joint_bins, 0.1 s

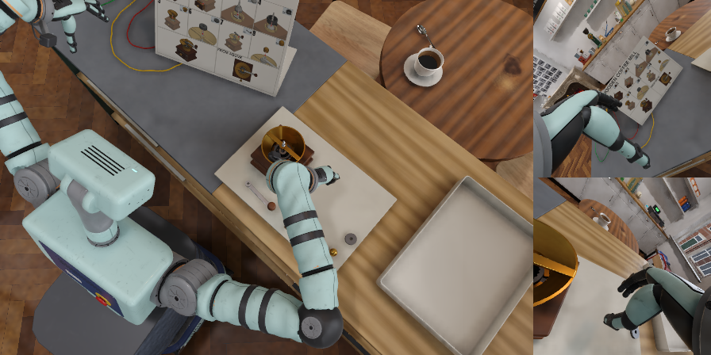R joints 152 98 -112 123 -133 108 -129, 508 -333 133, -1 0 -100, 82 -58 -1, 42, tips 13 12 104, 18 67 105, 4 67 105. L joints 152 83 -69 95 160 -143 105, 445 246 372, 0 0 -100, -100 0 0, 81, tips 13 10 103, 18 -89 104, 3 -90 105. Torso joints 105. Base. Camera 199 -383 1073, 25 17 -95, 56 -83 0

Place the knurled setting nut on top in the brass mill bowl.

125 142 127 130 123 125 119 132 128 128 128 128 128 128 128 128 128 128 128 128 128 128 128 128 255 128 128 128 128 128 128 128 128 128 128 128 128 128
